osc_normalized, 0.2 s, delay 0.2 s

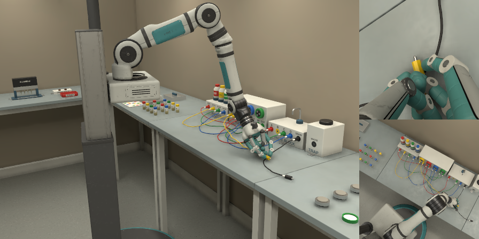R 581 -228 19, 25 -60 -76, -30 70 -65, 17, tips 0 29 93, 18 -6 147, -2 -6 133, 7 -11 113, -19 -6 147. Base. Camera -125 -1477 578, 25 93 -27, 96 -27 -3

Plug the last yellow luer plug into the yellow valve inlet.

[-0.007, 0.030, -0.008, -0.001, 0.000, -0.107, 0.76, 0.000, 0.004, 0.008, 0.000, 0.000, 0.000, 0.000, 0.000, 0.000, 0.000, 0.000, 0.000, 0.000, 0.000, 0.000, 0.000, 0.000, 0.000]
